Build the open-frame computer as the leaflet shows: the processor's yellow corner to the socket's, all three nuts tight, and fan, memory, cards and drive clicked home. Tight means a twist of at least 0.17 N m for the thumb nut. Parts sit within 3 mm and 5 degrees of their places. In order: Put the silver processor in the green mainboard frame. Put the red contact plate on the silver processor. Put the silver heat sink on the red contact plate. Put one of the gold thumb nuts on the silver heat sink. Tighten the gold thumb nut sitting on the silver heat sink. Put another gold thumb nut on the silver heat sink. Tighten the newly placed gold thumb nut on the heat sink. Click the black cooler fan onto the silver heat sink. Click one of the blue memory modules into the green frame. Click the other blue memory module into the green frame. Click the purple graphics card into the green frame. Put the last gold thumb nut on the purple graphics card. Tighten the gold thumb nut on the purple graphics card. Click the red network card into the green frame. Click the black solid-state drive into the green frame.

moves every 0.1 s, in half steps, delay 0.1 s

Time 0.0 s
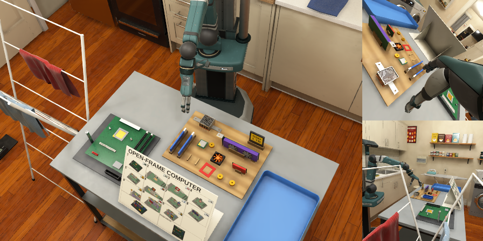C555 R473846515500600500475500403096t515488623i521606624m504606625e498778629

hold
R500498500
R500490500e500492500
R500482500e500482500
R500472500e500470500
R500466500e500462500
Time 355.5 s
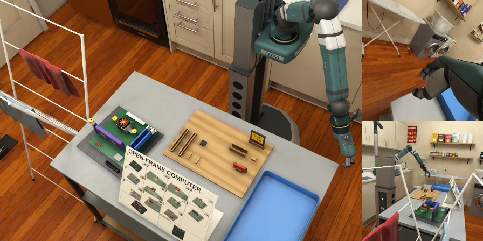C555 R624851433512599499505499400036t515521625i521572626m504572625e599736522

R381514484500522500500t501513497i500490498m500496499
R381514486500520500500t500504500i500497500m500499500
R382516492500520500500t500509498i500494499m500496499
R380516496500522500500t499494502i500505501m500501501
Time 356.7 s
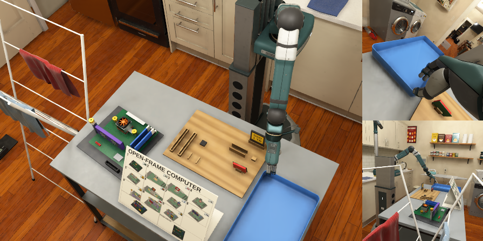C555 R554860434511599495460499408032t515523624i521570625m504570625e569741519

R387514536500522500500
R393514537500522500500
R411512535500518500500
R433508528500512502500
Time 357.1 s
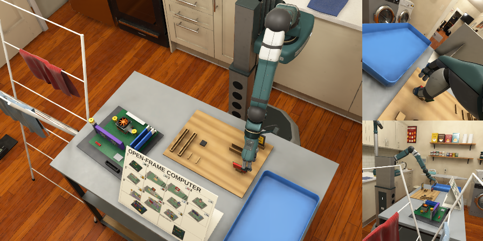C555 R532863440510599493447499415032t515523624i521570625m504570625e560743521

R461504517500506502500
R482502509
hold
hold
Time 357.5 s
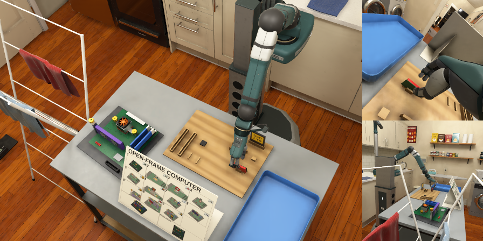C555 R525864443509599493444499417032t515523624i521570625m504570625e557743522

R502510500504502498500
R504522500508502494500
R504528498508500496500
R502526498
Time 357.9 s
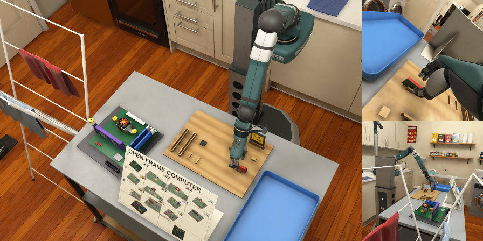C555 R526867443511599496443503418032t515523624i521570625m504570625e557746520

R500526500
R500524500
R500516500
hold
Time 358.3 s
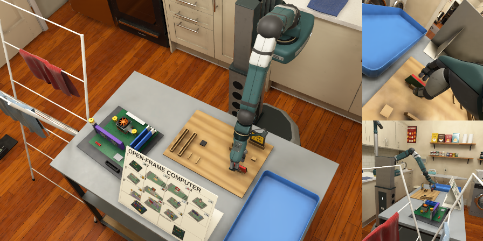C555 R526872443511599497443504418032t515523624i521570625m504570625e556749519

hold
Rt500505500i500495500m500495500
hold
Rt500505500i500495500m500495500
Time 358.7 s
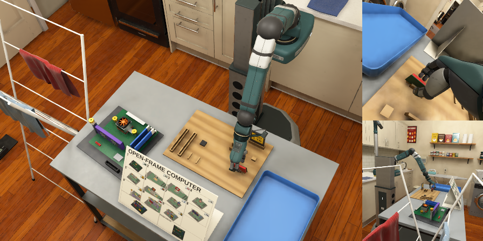C555 R526872443511599497443504418027t515526624i521568626m504568625e556749519

Rt500504500i500495500m500495500
Rt500504500i500495500m500495500
Rt500504500i500494500m500495500
Rt500504500i500494500m500495500
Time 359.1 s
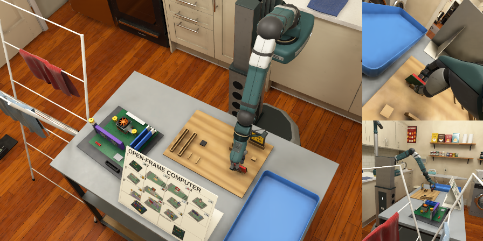C555 R526872443511599497443504418015t515531624i521561626m504561625e556749519

Rt500504500i500494500m500495500
Rt500504500i500494500m500494500
Rt500504500i500499499m500500499
Rt500505499i500495498m500498499
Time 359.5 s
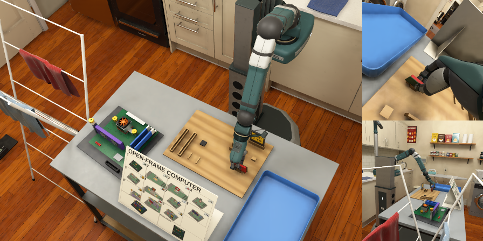C555 R526872443511599497443504418007t515534625i521556626m504557626e556749519

Rt501514495i499489496m500494497
Rt503522491i498482493m500490496
R502500502t503524490i498481492
R502500502t503524490i499481492m501490496
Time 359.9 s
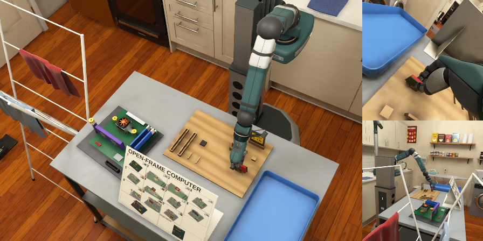C555 R526872443511599497443504418004t514536624i519556626m504556625e556749519

hold
Rm501490495
hold
hold
R500480502
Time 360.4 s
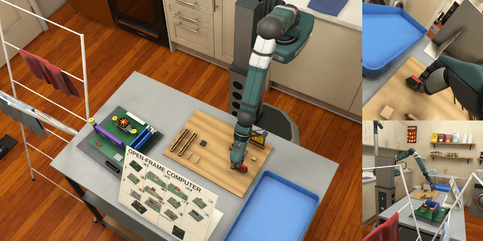C555 R526872443511599496443503418004t514536624i518555626m504556625e556749519

R500462502
R508450500500498500500
R522456493502494500500
R549460480502488502500
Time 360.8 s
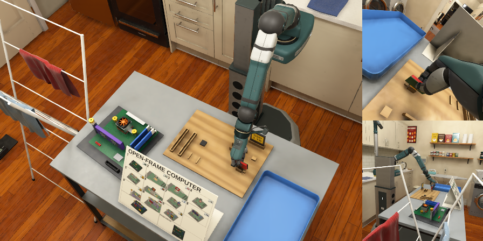C555 R528864443511599497445504417004t514536624i518555626m504556625e558743521

R577466470500480504500
R597468467500474504500
R607466467500472504500
R611466469500472504500
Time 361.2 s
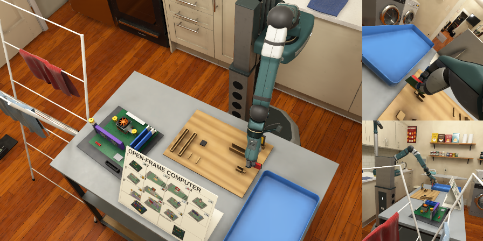C555 R545857437508600499459503409004t514536624i518555626m504556625e567739521

R613466472498472504500
R615466478498472504500
R618466482498472504500
R616466486500472504500
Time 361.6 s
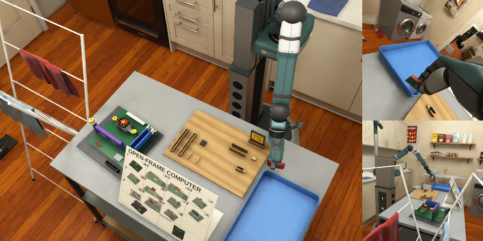C555 R567850432505600499478500403004t514536624i518555626m504556625e577735522

R610468491500474504500
R594472493498478504500t503525489m500491496
R574478498498482502500
R544488501
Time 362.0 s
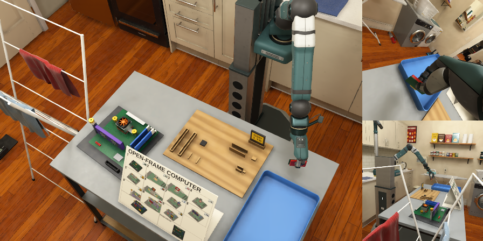C555 R586845431502600499494499400004t515537624i518556626m504556625e585732525

R518496499500496500500t502524490i501480491
R506500500
Ri499481492
Ri496486494
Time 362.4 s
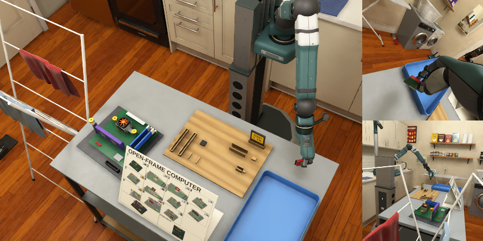C555 R588844431502600499496499400004t514536624i525553625m504557626e586732525

B496500501
B489500501
Rt504525489i497485493 B480500500
B472500499
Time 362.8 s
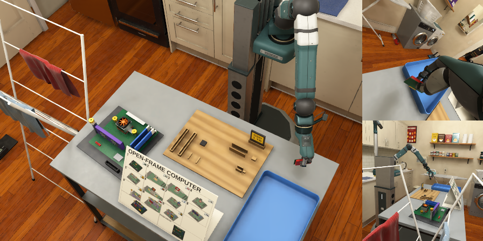C555 R586844433502600499496499400004t514536624i523554626m504557626e583732527

B464500499
B457500500
B450500500
B444500499
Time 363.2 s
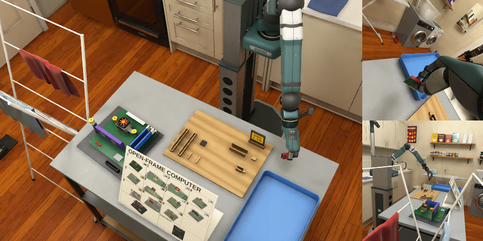C555 R571844442502600499496499400004t514536624i523554626m504557626e569732536

B438500499
B434500499
B430500500
B427500500
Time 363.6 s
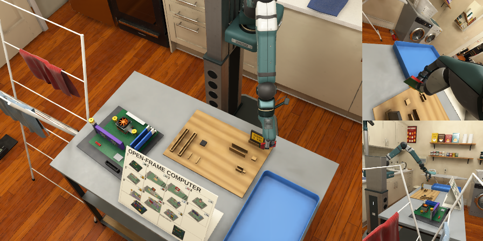C555 R549844457502600499495499400004t514536624i523554626m504557626e547732551

B425500500
Rt505525490i496484493 B424500500
B424500500
B425500500
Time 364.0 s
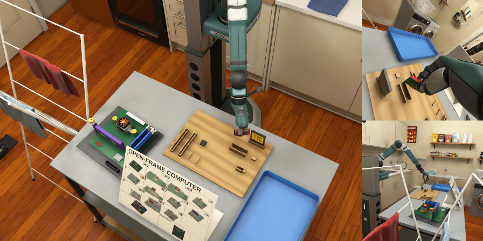C555 R520844476502600499495499400004t515537624i519555626m504556626e521732568

Ri500481492 B427500499
B429500499
B433500500
Ri503480491 B438500500
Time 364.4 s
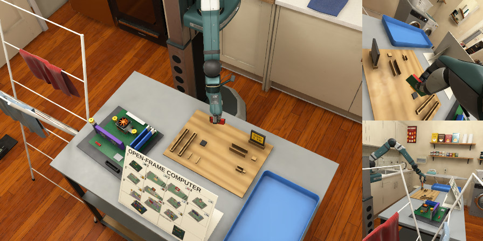C555 R499844490502600499495499400003t516537624i516556626m504554625e497732584

B444500500
B450500500
Rt502524489m501493496 B456500500
B463500500
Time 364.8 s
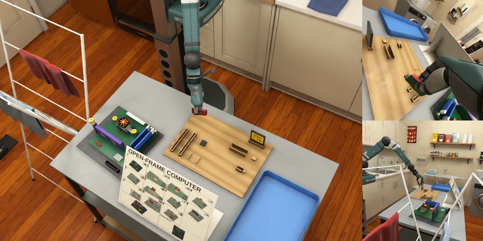C555 R479844503502600499495499400003t516537624i519556626m504554625e479732596

B471500499
B479500500
B487500500
B495500499
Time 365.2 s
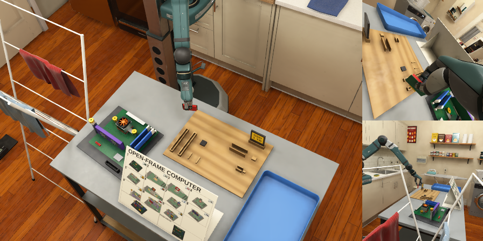C555 R473844507502600499495499400003t516537624i519556626m504554625e471732602

Rt501524490 B501500492
B504500482
B505500469
R496500500 B506500457
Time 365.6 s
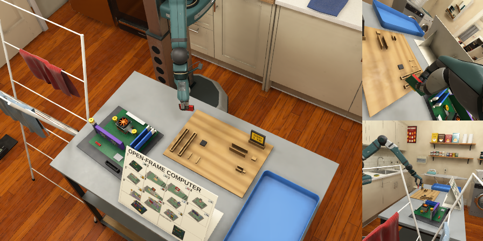C555 R464844506502600499489499401003t515537624i519556626m504555625e469732601

B507500446
R498500498 B508500437
B509500429
R498498500 B510499423
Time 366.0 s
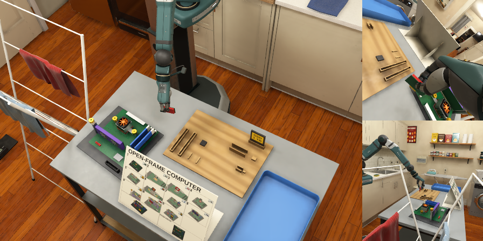C555 R441844506501600499474499404003t515537624i519556626m504555625e459732598

B511499419
B512499417
R500500500 B512499417
B511499418
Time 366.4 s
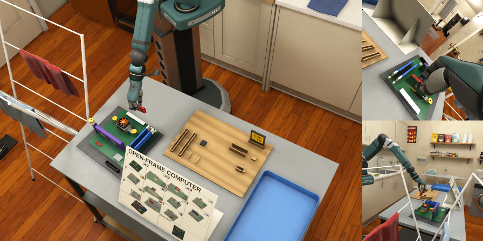C555 R407844512501600499452499412003t515537624i519555626m504555625e446732597

B510499421
B510499427
Rt500524490i501480491 B509499434
R502500499500500500500 B508500443
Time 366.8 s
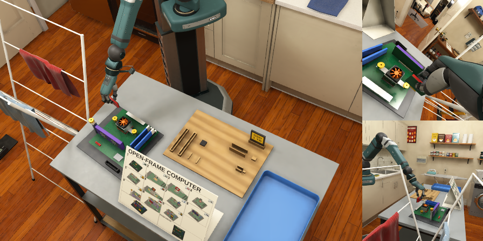C555 R375844525501600498433499426004t514537624i519555626m504555625e435732599

B506500453
B505500464
B503500474
R503500500 B502500487
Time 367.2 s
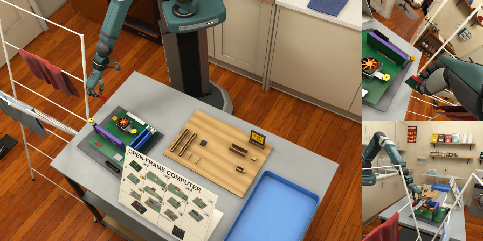C555 R364844533501600498427499432004t513537624i519555626m504556626e429732601

hold
hold
R500498500
Rt503524490
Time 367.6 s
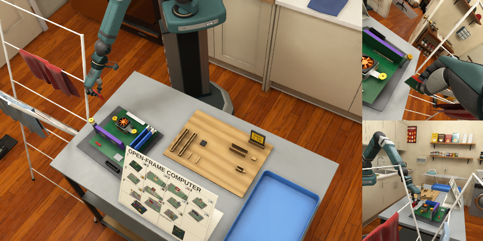C555 R363844533501600498426499433004t513537624i519555626m504556626e428732601

hold
hold
R495494468500496500500
R488490434500494500500
R486486404500490500500
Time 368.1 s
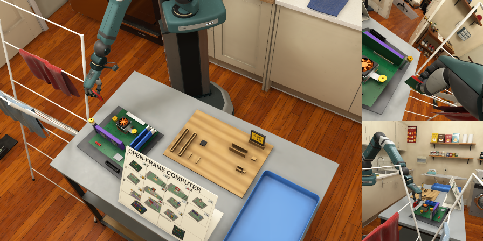C555 R362843527501600498428500431004t513537624i519555626m504556626e428734598

R488484393500490500500
R491482387500488500500t504524490
R495484386500488500500
R498486385500490500500
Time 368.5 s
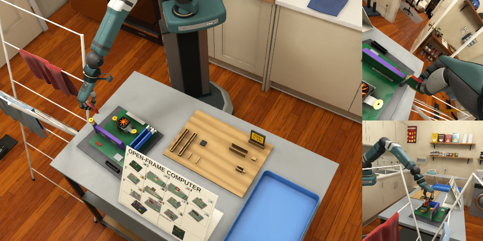C555 R360840502502600499434501425004t513537624i519555626m504556626e426745588

R502494387500490500500
R506522401500490500500
R506556418499492501500
R504586452
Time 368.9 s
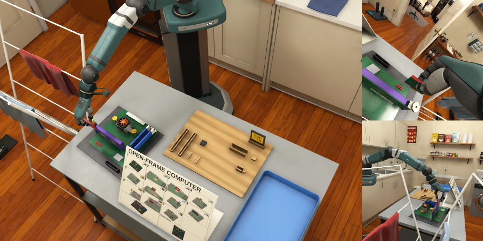C555 R361846483502600500439502421004t513537624i519555626m504556626e424765578

R502598480
R501590496
R501570499
R500540500
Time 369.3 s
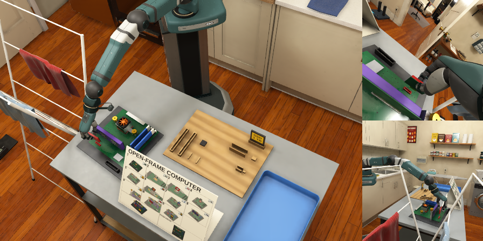C555 R361862482502600499439501421004t513537624i519555626m504556626e422777574

hold
hold
R500498500500500500500
hold
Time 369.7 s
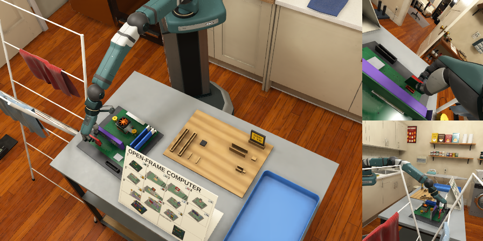C555 R361864482502600499439501421004t513537624i519555626m504556626e422779574

Rt505524490
R499494501
R496470504
R492440506499502501500
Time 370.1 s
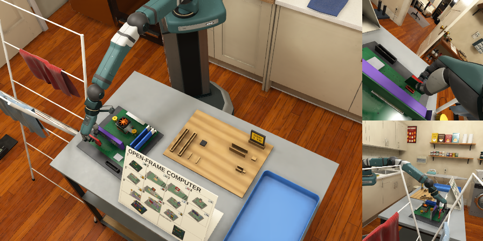C555 R360860482502600499439500421004t514536624i519555626m505556625e422777575

R487414507
R486402509499502501500
R483396509499502501500
R483396509497502503500
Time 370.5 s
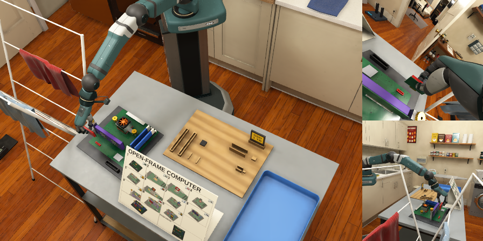C555 R358843483501600498438499421004t514536624i519555626m505556625e423766578

R483396509
R485396510499502501500
R486398509499502501500
R486404509499502501500
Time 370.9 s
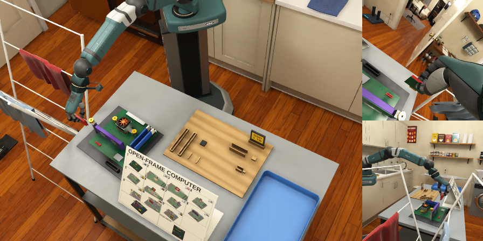C555 R354822485499600496437497422004t514536624i519555626m505556625e424757581

R487418507499502501500
R490440507
R494466503
hold
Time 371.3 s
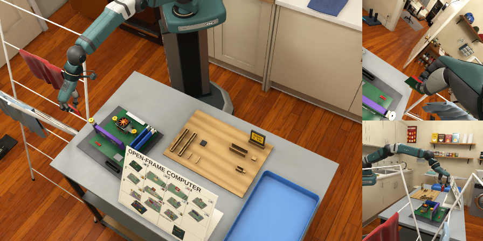C555 R352809487498600496436496423004t514536624i519555626m505556625e424755583

R500500500
hold
hold
B499500506
B498500516
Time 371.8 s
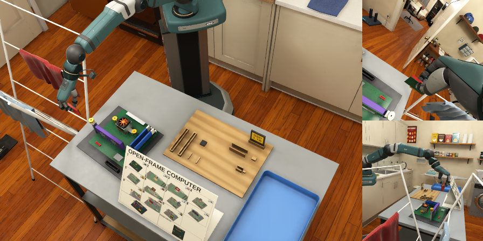C555 R353809487498600496436496423004t514536624i519555626m505556625e424755583

B496500529
R503498500 B495500540
B493500551
R501498499 B492500560
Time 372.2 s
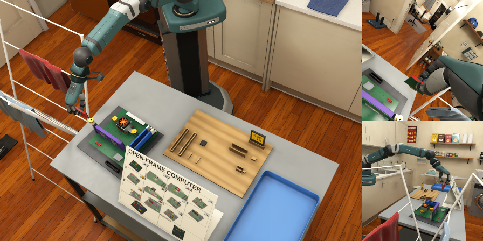C555 R371809477499600496445496417004t514536624i519555626m505556625e432755580

R502500499 B491499569
R503500500 B490499575
B489499580
B489499582
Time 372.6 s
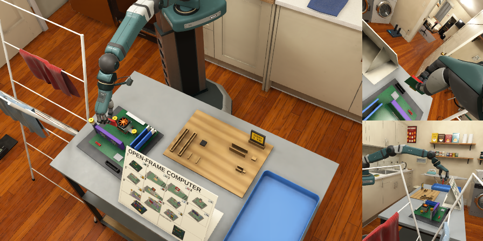C555 R410809464500600495464496407004t514536624i519555626m505556625e447755578

R500498500 B489499583
B489499583
B490499581
R501498502498500501500 B490499575
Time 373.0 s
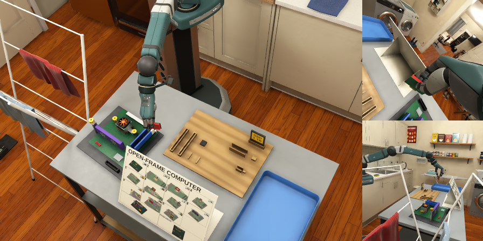C555 R450809460501600496484496401004t514536624i519555626m505556625e465755580

R500500500 B491499569
R498500500 B492499562
B493499553
B494500542
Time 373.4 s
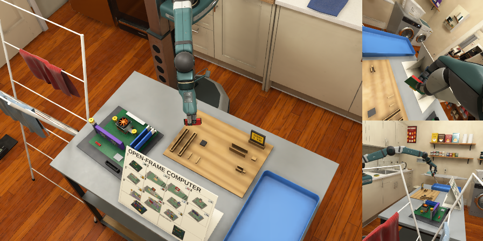C555 R487809464502600495503495400004t514536624i519555626m505556625e478754584

R498500500 B496500531
B498500519
R500500498 B500500509
R498500498 B510500502
